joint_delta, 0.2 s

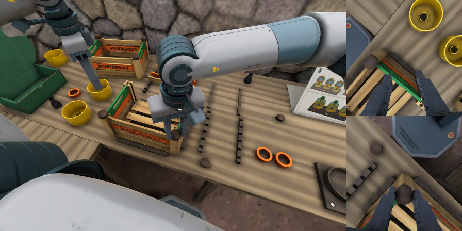R joints 99 -3 -90 120 -82 85 82, 341 119 143, 0 0 -100, -65 76 0, 34. L joints 119 84 -98 132 -74 103 15, 381 437 217, 0 0 -100, 57 82 0, 46. Torso joints 684. Base. Head 24 53. Camera 122 33 560, 54 24 -81, 40 -92 0

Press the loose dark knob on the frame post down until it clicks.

R504500505499505502499499 B500500500
